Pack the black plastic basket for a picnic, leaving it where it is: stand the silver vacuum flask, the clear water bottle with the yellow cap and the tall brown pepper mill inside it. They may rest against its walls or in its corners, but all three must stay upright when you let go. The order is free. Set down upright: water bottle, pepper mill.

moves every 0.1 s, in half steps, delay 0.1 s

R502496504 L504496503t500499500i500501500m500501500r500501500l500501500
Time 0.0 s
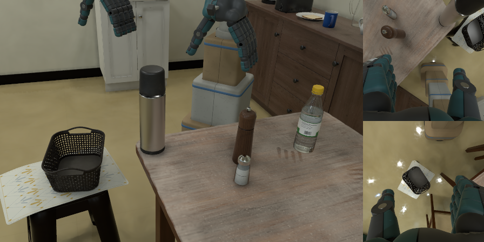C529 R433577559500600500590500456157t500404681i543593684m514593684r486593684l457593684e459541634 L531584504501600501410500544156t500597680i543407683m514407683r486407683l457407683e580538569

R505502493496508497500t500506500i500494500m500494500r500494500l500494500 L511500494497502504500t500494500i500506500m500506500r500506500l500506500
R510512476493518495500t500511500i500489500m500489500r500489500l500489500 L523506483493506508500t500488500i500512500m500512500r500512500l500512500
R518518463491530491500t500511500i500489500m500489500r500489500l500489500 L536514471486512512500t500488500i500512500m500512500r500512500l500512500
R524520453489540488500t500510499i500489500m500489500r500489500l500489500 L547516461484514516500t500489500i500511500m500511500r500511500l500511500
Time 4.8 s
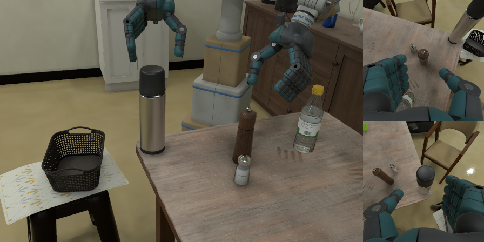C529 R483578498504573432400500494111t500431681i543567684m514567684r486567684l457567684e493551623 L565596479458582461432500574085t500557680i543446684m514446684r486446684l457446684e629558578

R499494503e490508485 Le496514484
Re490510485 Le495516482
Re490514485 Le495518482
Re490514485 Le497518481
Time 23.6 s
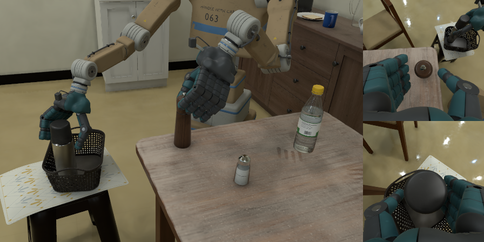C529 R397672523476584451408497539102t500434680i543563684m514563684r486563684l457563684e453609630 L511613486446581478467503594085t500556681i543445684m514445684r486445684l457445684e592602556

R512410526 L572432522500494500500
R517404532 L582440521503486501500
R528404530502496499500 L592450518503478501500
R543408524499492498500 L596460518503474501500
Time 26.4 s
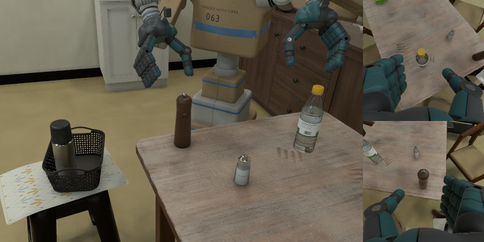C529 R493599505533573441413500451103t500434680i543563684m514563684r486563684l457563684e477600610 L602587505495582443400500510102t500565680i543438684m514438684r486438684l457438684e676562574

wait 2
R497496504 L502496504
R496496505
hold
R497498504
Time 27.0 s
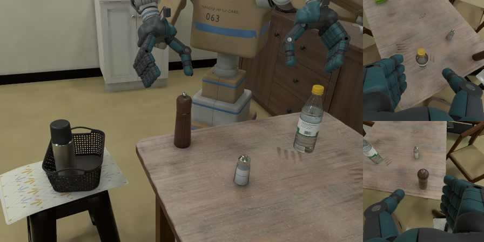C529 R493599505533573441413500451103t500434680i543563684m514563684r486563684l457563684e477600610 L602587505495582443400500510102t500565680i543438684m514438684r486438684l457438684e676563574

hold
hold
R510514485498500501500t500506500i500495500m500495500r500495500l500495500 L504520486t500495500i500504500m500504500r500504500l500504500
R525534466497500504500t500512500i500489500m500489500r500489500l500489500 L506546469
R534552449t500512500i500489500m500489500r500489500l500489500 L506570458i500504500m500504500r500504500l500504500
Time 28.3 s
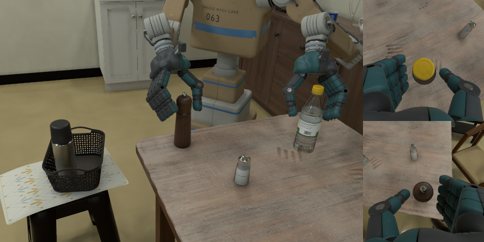C529 R504619485531573440413497451076t500448680i543550684m514550684r486550684l457550684e488595605 L603621484495582443400501510089t500558681i543443683m514443683r486443683l457443683e661601574

L500502500
hold
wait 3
L497494504
hold
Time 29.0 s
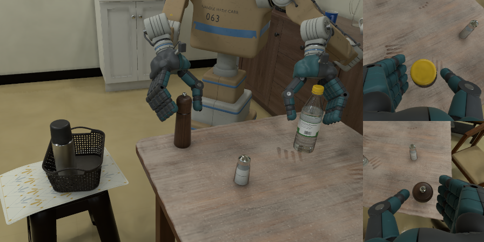C529 R504619485531573440413497451077t500448680i543550684m514550684r486550684l457550684e488595605 L603622484496582443401501510091t500560681i543443684m514443684r486443684l457443684e661602574

hold
hold
Rt500506500i500494500m500494500r500494500l500494500 L499500503t500495500i500506500m500506500r500506500l500506500
Rt500511500i500489500m500489500r500489500l500489500 L499504503t500489500i500511500m500511500r500511500l500511500
Rt500512500i500488500m500488500r500488500l500488500 Lt500488500i500512500m500512500r500512500l500512500
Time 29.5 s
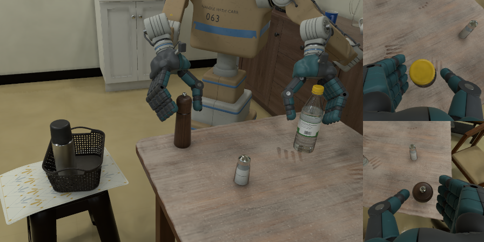C529 R504618485531573440413497451073t500450680i543548684m514548684r486548684l457548684e488595605 L602623484495582443401501510088t500559681i543445684m514445684r486445684l457445684e660602574

Rt500512500i500487500m500487500r500487500l500487500 Lt500488500i500512500m500512500r500512500l500512500
Rt500512500i500487500m500487500r500487500l500487500 Lt500488500i500512500m500512500r500512500l500512500
Rt500512500i500487500m500487500r500487500l500487500 Lt500488500i500512500m500512500r500512500l500512500
Rt500511500i500494500m500494500r500494500l500494500 Lt500488500i500505500m500505500r500505500l500505500
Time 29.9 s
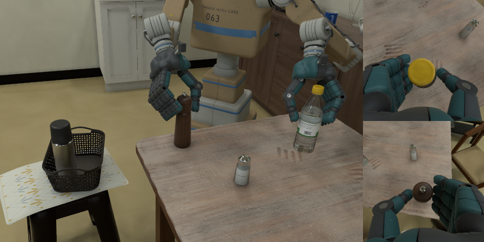C529 R504618485531573440413497451045t500462681i543532684m514532684r486532684l457532684e488595605 L602623484495582443401501510061t500546681i543460684m514460684r486460684l457460684e660603574

Rt500501500i500499500m500499500r500499500l500499500 Lt500500499i500506500m500506500r500498500l500506500
Rt500509497i500496498m500496498r500496498l500496498 L499496503t500495498i500503499m500502499r500503499l500502499
Rt500519493i500492497m500491497r500491497l500492497 Lt500485496i500507498m500507498r500507498l500507498
Rt500526490i500488496m500488496r500488496l500488496 Lt500474493i500511497m500511497r500511497l500511497
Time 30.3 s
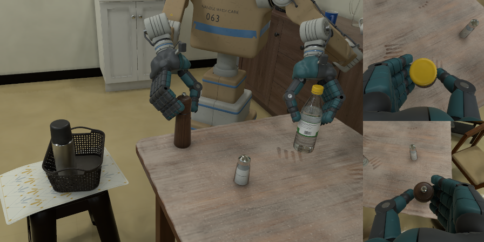C529 R504619485531573440413497451038t500465681i543529684m514529684r486529684l457529684e488595605 L603623484496582443401502510056t500544680i543463684m514463684r486462684l457463684e660603574

R500496504 Lt500473492i500511497m500511497r500511497l500511497
Rt500525491m500488497r500488497 Li500511498m500511498r500511498l500511498
Lt500475494m500511498r500511498
Lr500512498
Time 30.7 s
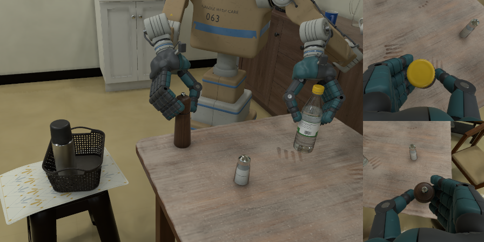C529 R504619485531573440413497451036t500467680i543528683m514528683r486528683l457528683e488595605 L603623484496582443401502510051t500541679i543464683m514464683r486463683l457464683e660603574

Lm500512498
R500492504 L499492503
R502476504499498498500 L502478504
R500456504 L502462504
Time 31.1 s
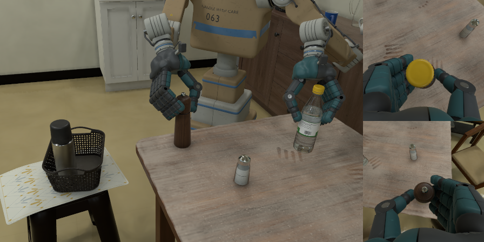C529 R504618485531573440413497451036t500467680i543528683m514528683r486528683l457528683e488595605 L602623484496582443401502510051t500541679i543464683m514464683r486464684l457464683e660602574

R488436511500504500500 L491444505500502500500
R471430518500512500500 L477434504500508500500
R443448529500522500500 L453440501500516500500
R419474540500530500500 L431456499500522500500
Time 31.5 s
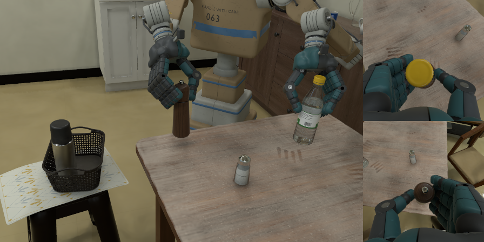C529 R500606487528573438410497456036t500467680i543528683m514528683r486528683l457528683e485594605 L599612484493582443401502514051t500541679i543464684m514464684r486464684l457464684e658597568

R409496546500534500500 L418474500500526500500
R407506547500534500500 L415482499498528501500
R411516549500536500500 L418488500498528501500
R414524552502536499500 L418490500498526501500
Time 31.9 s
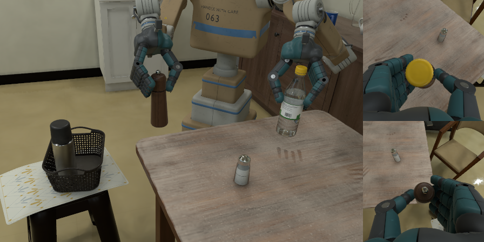C529 R480606496512573433402497480036t500467680i543528683m514528683r486528683l457528683e479604612 L582608483482582446406501533051t500541679i543464684m514464684r486464684l457464684e643602562

R416530551502536499500 L416494501498526501500
R416534551501536502500 L414496502498526501500
R418540550501536502500 L415498503498526501500
R421544548501536502500 L415498503498526501500
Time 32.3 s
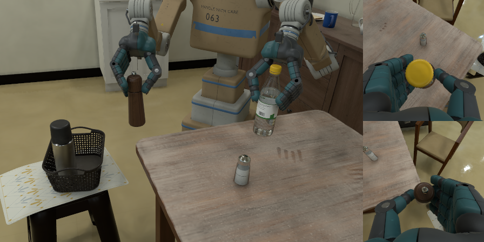C529 R462613506494573432400497506036t500467680i543528683m514528683r486528683l457528683e476613620 L563609482472582450414501551051t500541679i543464684m514464684r486464684l457464684e626606559

R423550547501536502500 L417498502498524501500
R425554546500536500500 L416498505498524501500
R427558545500536500500 L417498507500524500500
R429558546501536502500 L417498507500524500500
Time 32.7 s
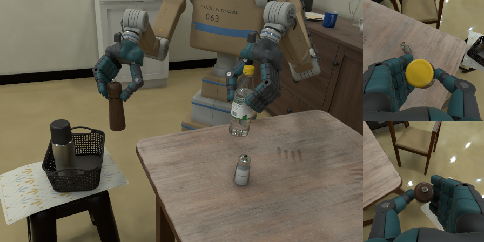C529 R445625515476573436405498532036t500467680i543528683m514528683r486528683l457528683e475621628 L545610482463582456425502566051t500541679i543464684m514464684r486464684l457464684e611608558

R432558546501534502500 L417500507498524501500
R434558546500534500500 L417500507498524501500
R441554542500532500500 L415500508498522501500
R450548539501528502500 L416500509498522501500
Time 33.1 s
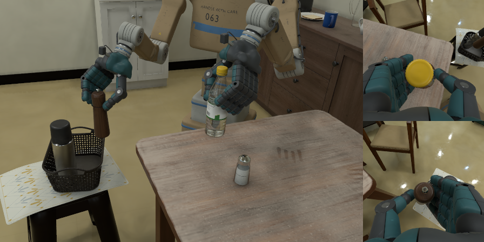C529 R430638524461573444417498555036t500467680i543528683m514528683r486528683l457528683e474626635 L526611483456582464439502579051t500541679i543464684m514464684r486464684l457464684e597606557

R460536531501522502500 L426500511498520501500
R471526525500516500500 L437498510499518503500
R485510515500508500500 L450498509499514503500
L464496509498510501500
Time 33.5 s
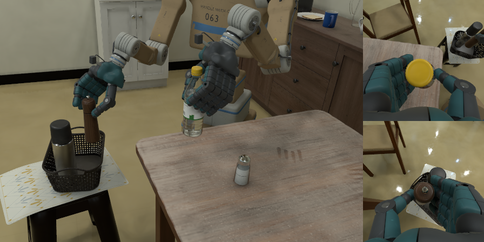C529 R422646530453574451426498567036t500467680i543528683m514528683r486528683l457528683e474628637 L510613484450582471451501587051t500541679i543464684m514464684r486464684l457464684e587603558

L482494508500506500500
hold
hold
R501496502 L504496503
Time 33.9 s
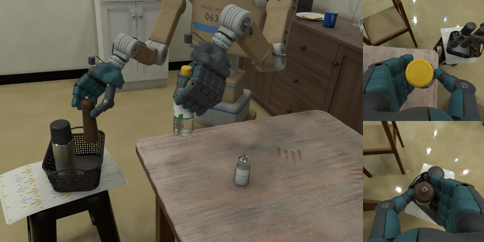C529 R421646530453574451426497567036t500467680i543528683m514528683r486528683l457528683e474628637 L506613485449582473455502589051t500541679i543464684m514464684r486464684l457464684e585602558

hold
L501494502
hold
R503494501
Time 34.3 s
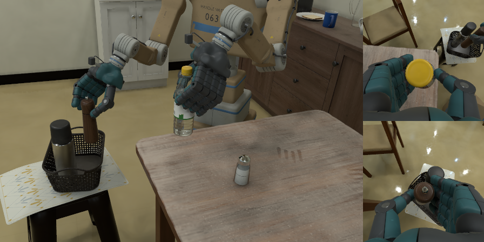C529 R421646530453574451426497567036t500467680i543528683m514528683r486528683l457528683e474628637 L506613485449582473455501589051t500541679i543464684m514464684r486464684l457464684e585602558

hold
hold
hold
R494514506500506500500 L502506504497502499500
